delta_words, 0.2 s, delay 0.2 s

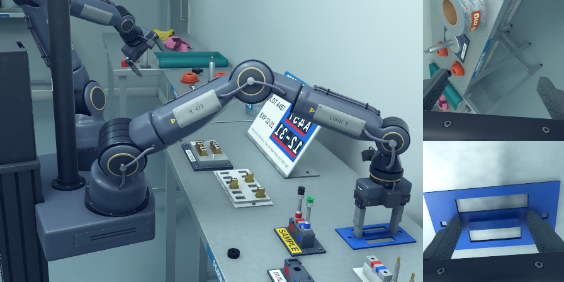R 393 584 1018, 0 100 1, 97 0 26, 80. L -197 394 1792, 34 71 62, -62 66 -42, 110. Base. Camera 602, 1 36 93, 100 -4 0

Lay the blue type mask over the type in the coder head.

R right 0 close 28 L right 0
